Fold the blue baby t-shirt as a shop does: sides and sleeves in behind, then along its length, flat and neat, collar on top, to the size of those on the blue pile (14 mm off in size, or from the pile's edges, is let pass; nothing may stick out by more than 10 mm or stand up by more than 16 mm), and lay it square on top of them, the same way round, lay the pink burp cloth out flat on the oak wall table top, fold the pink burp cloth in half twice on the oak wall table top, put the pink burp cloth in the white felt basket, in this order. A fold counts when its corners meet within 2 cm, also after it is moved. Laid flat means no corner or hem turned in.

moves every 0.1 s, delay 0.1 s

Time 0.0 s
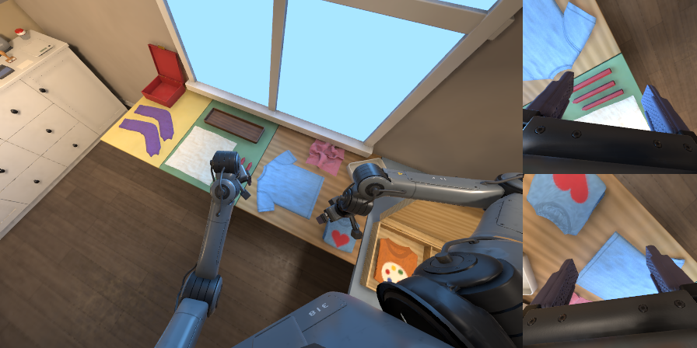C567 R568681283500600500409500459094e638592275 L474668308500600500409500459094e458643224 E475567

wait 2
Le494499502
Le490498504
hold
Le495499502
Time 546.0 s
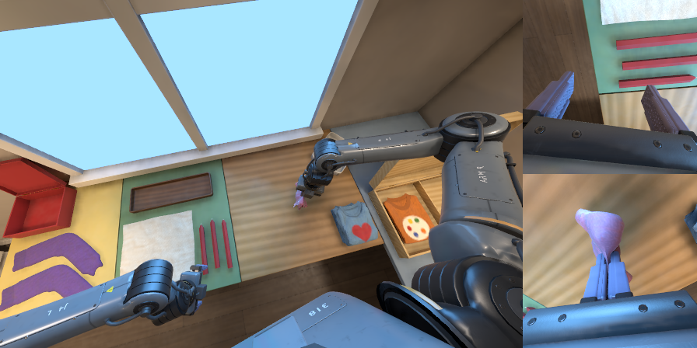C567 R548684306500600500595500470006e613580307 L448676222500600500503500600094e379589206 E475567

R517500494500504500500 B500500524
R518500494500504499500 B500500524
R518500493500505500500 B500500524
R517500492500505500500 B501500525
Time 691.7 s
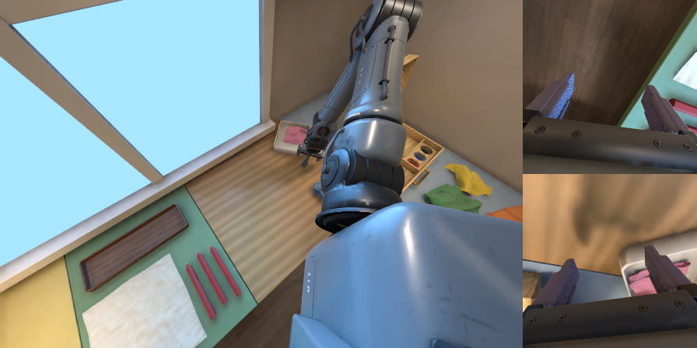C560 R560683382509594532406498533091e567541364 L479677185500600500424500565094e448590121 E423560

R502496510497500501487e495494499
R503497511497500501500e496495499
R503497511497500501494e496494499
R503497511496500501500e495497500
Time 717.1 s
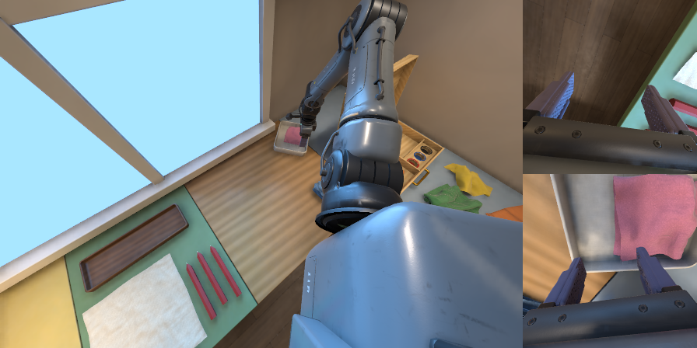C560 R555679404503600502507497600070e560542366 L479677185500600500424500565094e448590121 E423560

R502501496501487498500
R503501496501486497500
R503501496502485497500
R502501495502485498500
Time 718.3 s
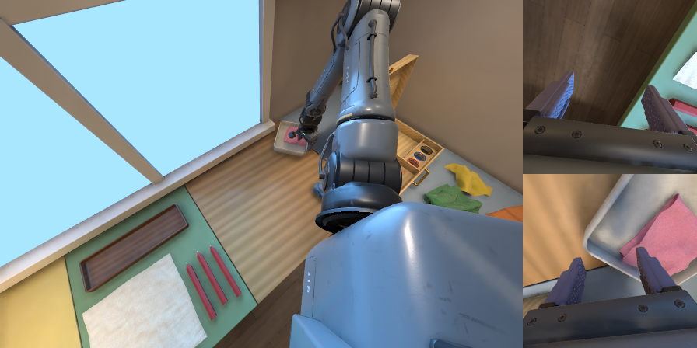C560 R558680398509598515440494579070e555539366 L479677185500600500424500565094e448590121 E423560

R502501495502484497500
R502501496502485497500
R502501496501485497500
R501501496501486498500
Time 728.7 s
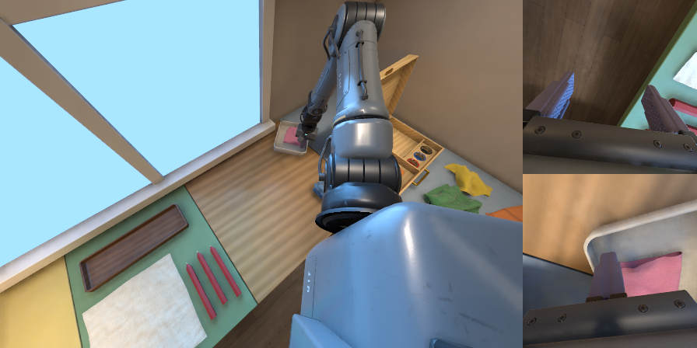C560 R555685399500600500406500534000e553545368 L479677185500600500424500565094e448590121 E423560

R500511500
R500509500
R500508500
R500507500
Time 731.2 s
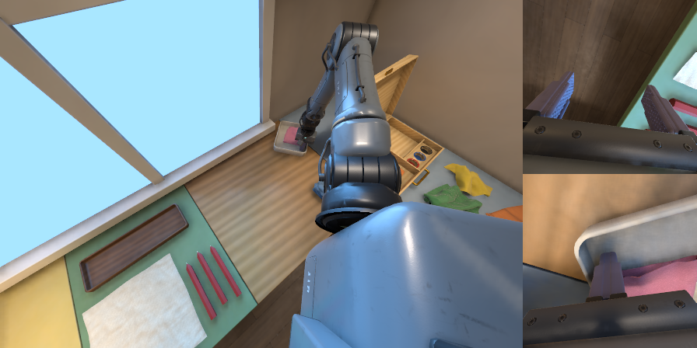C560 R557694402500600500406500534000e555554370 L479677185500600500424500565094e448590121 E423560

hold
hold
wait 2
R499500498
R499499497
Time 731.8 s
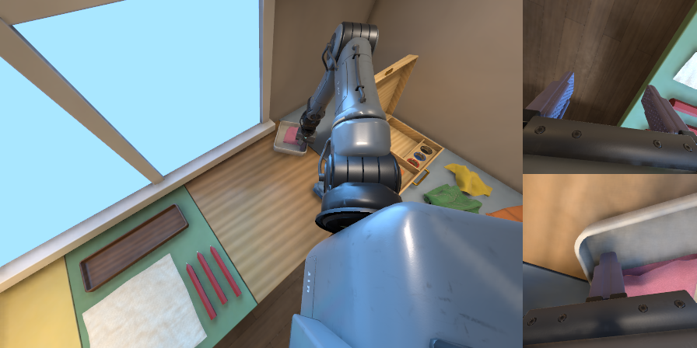C560 R557694402500600500406500534000e555554370 L479677185500600500424500565094e448590121 E423560

R499499497
R498498497
R498497496
R498495495
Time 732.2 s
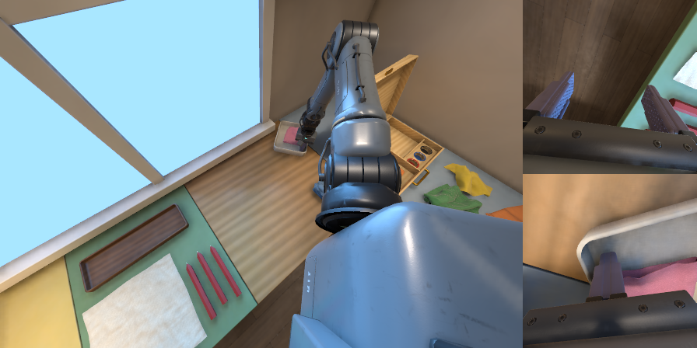C560 R556693401500600500406500534000e555552370 L479677185500600500424500565094e448590121 E423560

R499493496
R499491497
R499490497502500500500
R500489498503500499500
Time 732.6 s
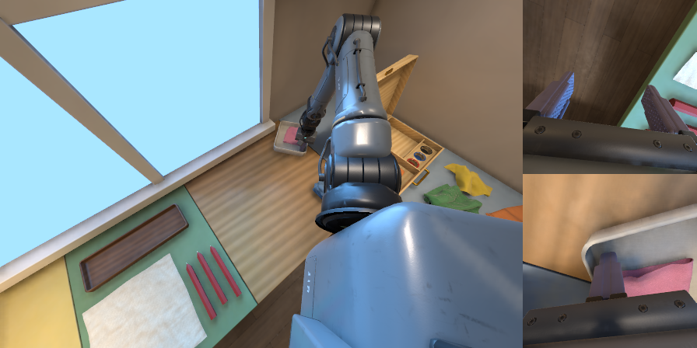C560 R556690399500600500406500534000e554550369 L479677185500600500424500565094e448590121 E423560

R501489498504500499500
R501489498504500499500
R501490498504500498511
R502492498505500498500
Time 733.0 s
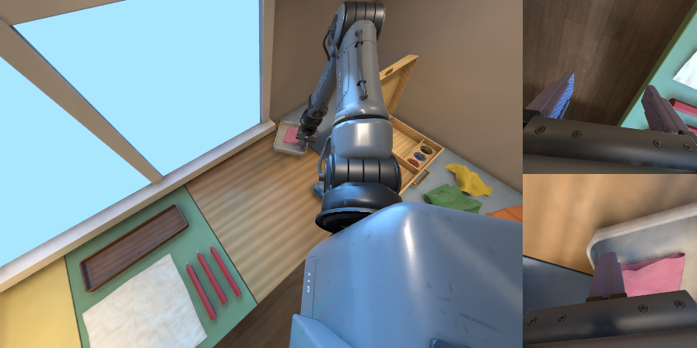C560 R556685398501600506406499534000e552544368 L479677185500600500424500565094e448590121 E423560

R502494498505500499530
R503496497506500499500
R504497496506500498533
R504497495506500498500
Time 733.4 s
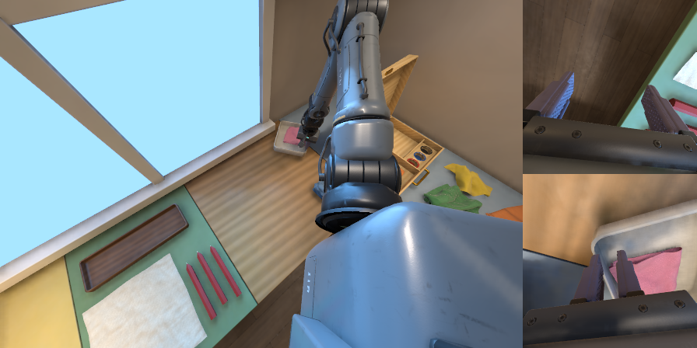C560 R557682397504599514406499534029e551540367 L479677185500600500424500565094e448590121 E423560

R504497495505500499517
R504498496505500499500
R504499496504500499510
R503500496503500499500
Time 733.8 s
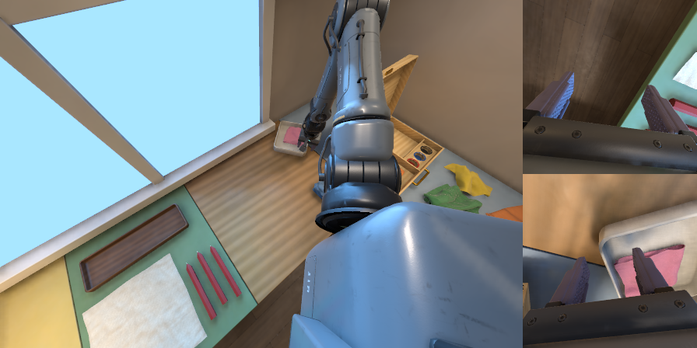C560 R559681395506597522406498533060e551539366 L479677185500600500424500565094e448590121 E423560

R503500496503500499500
hold
hold
hold
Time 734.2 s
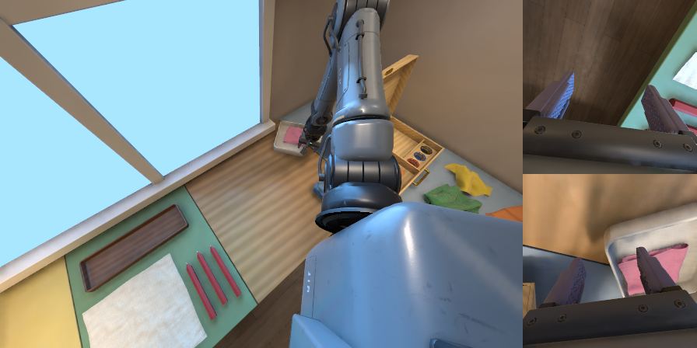C560 R560681394507596526406498533070e551539366 L479677185500600500424500565094e448590121 E423560

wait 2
R500498501499500500500
R501496503497501501505
R501494505496501501500
R502493506496501501509
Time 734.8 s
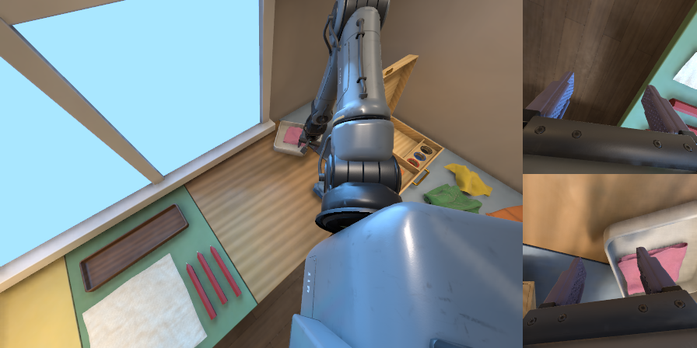C560 R560680394507597524406498534070e550538366 L479677185500600500424500565094e448590121 E423560

R502492506495501502500
R502491506494501502506
R502490507494501502500
R502490507493501502504
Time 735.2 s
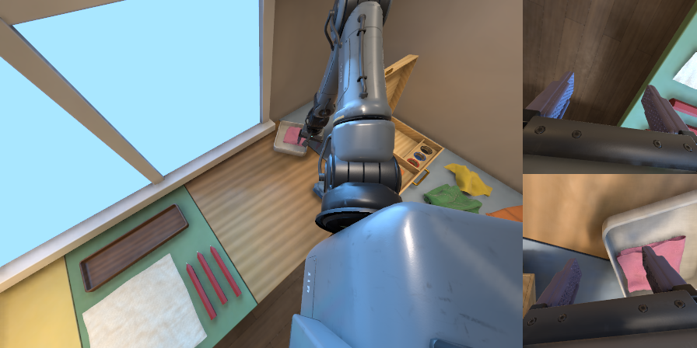C560 R561677397505598517407498536084e550535365 L479677185500600500424500565094e448590121 E423560

R502491507493501502500
R501491506494501502503
R501491506495501501500
R501492506495501501503
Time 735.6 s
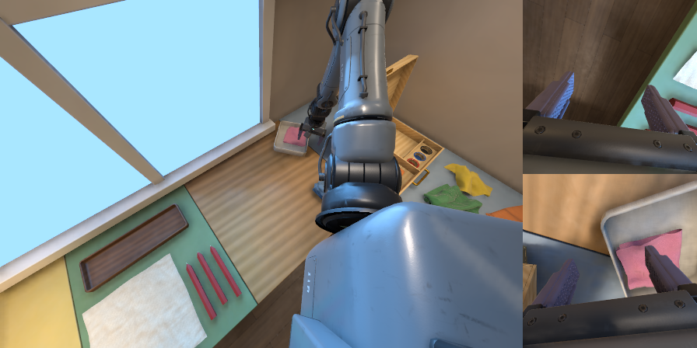C560 R562672400502600506407499537091e550533364 L479677185500600500424500565094e448590121 E423560

R501494504496501501500
R501495503497501501500
hold
hold
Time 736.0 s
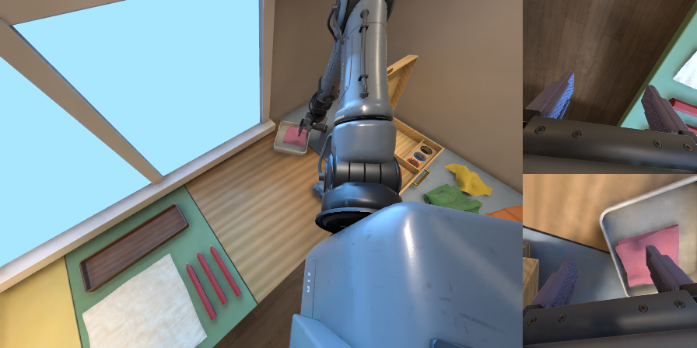C560 R562669402500600500408500539094e550533364 L479677185500600500424500565094e448590121 E423560

hold
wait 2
R501501500
hold
hold
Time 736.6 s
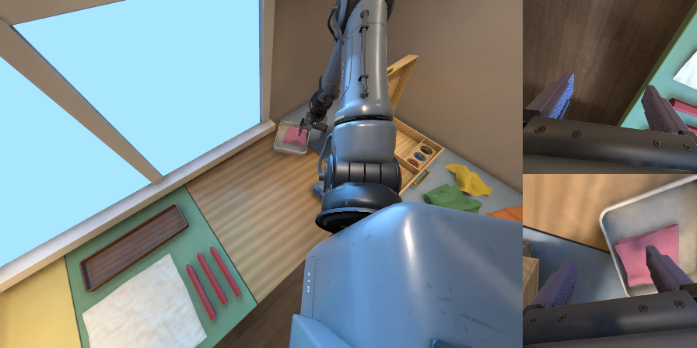C560 R562670402500600500408500539094e551533364 L479677185500600500424500565094e448590121 E423560

hold
R498498496500504500500
R497497492499508500500
R496496489500510500500
R496495489500511500500
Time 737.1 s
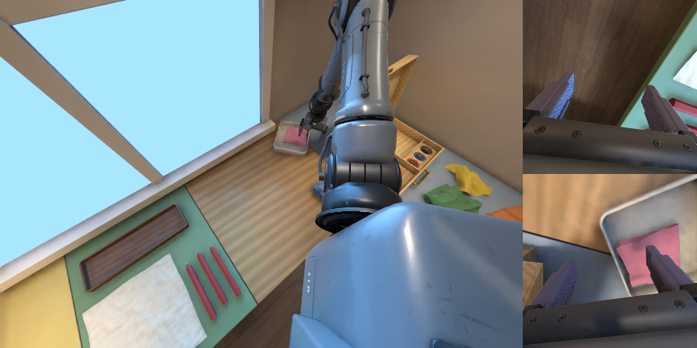C560 R562669400500600500410500544094e551532364 L479677185500600500424500565094e448590121 E423560

R496494488500513500500e506490494
R496494486500514500500
R495494485500515501500
R494494484500516500500
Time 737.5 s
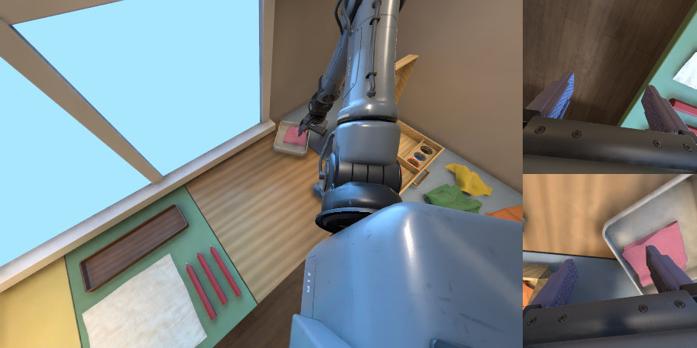C560 R560666395500600500420500561094e552527361 L479677185500600500424500565094e448590121 E423560

R494493483500516500500
R494493483500517500500
R494493483500518500500
R493493482500518500500
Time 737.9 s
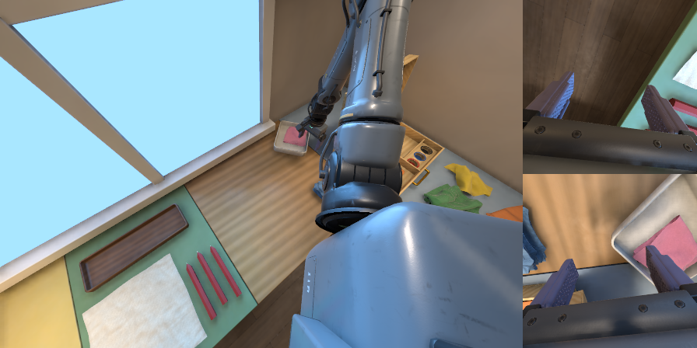C560 R558663387500600500438500579094e554523358 L479677185500600500424500565094e448590121 E423560

R494492482499518500500
R494492482499518500500
R494493482500518500500
R493493482500518500500
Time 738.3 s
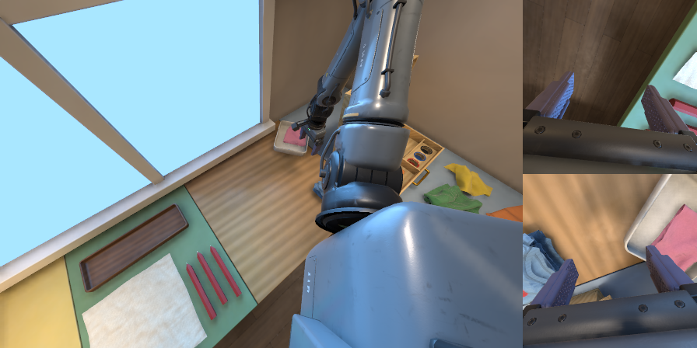C560 R555660379500600500463500593094e555518355 L479677185500600500424500565094e448590121 E423560

R494493482500517500500
R494493483500517500500
R494493484500517500500
R495493484500516500500
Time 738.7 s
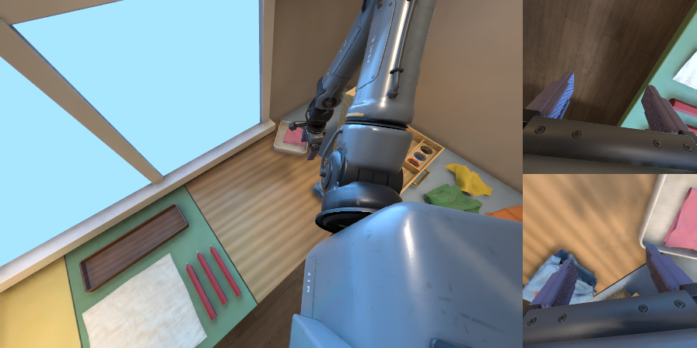C560 R552657371500600500489500599094e557514351 L479677185500600500424500565094e448590121 E423560

R495494484500515500500
R495494486500514500500
R495495487499513500500
R496495488500512500500
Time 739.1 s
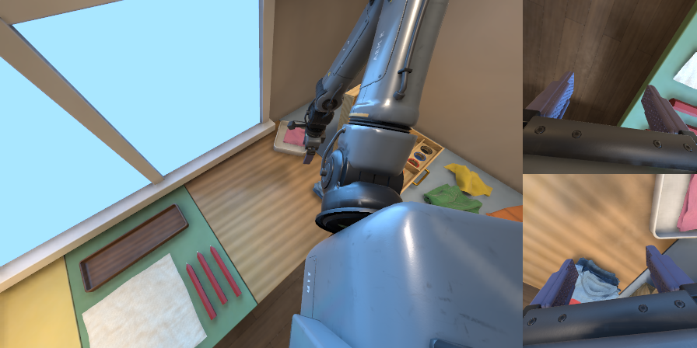C560 R549654364500600500516500599094e558510347 L479677185500600500424500565094e448590121 E423560

R496496490500510500500
R497497491500508500500
R499498495500505500500
hold
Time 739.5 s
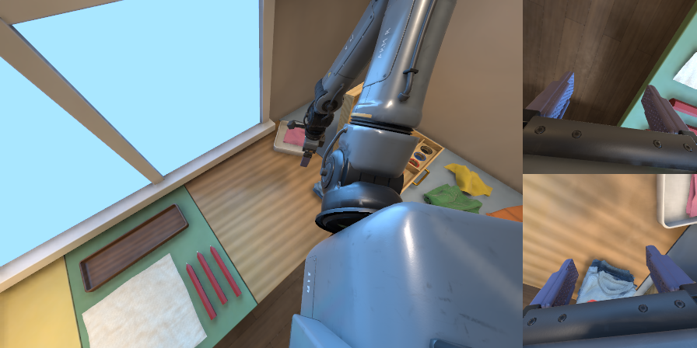C560 R548652359500600500530500596094e559508346 L479677185500600500424500565094e448590121 E423560

R500500500
hold
hold
hold
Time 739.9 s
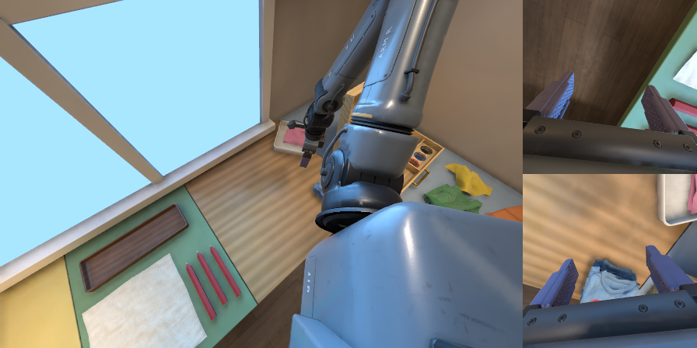C560 R548652359500600500530500595094e559508346 L479677185500600500424500565094e448590121 E423560

hold
hold
hold
hold
